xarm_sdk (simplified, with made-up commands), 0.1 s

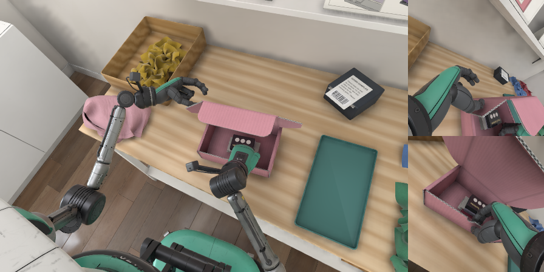R 445 -97 52, 2 1 -100, 100 0 2, 0, tips 16 42 122, 23 54 123, 7 54 123, -10 43 56, -22 42 51. L 586 68 162, -6 -94 -34, -99 1 13, 44, tips 15 -19 124, 24 -78 125, 6 -78 125, -10 -40 66, -22 -39 60. Base. Camera 214 -214 776, 36 32 -88, 34 -92 -19
right.set_servo_cartesian([445.2, -97.5, 52.0, 178.6, -0.6, 89.8])
right.set_gripper_position(0)
right.move_thumb(15.8, 42.1, 121.6)
right.move_index(23.3, 53.6, 123.1)
right.move_middle(7.0, 53.6, 122.7)
right.move_ring(-10.0, 43.3, 55.6)
right.move_little(-21.8, 41.9, 50.8)
left.set_servo_cartesian([586.1, 67.7, 161.9, 158.5, -68.6, -70.5])
left.set_gripper_position(390)
left.move_thumb(14.6, -19.1, 124.4)
left.move_index(23.6, -78.1, 125.1)
left.move_middle(6.1, -78.2, 125.3)
left.move_ring(-9.8, -40.4, 66.4)
left.move_little(-21.6, -39.2, 59.7)
base.move(0.0, 0.0, 0.0)

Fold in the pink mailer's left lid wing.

right.set_servo_cartesian([445.0, -98.3, 37.3, 179.8, -0.3, 89.8])
right.move_thumb(19.5, 72.9, 104.1)
right.move_index(20.7, 40.6, 117.4)
right.move_middle(4.4, 38.4, 114.8)
right.move_ring(-10.0, 42.8, 55.6)
right.move_little(-21.2, 41.0, 51.4)
left.set_servo_cartesian([578.1, 39.8, 159.5, 155.1, -67.8, -67.3])
left.set_gripper_position(431)
left.move_thumb(15.5, -13.4, 124.7)
left.move_index(23.5, -77.9, 125.2)
left.move_middle(6.1, -78.0, 124.5)
left.move_ring(-9.8, -40.5, 66.7)
left.move_little(-21.4, -39.2, 59.7)
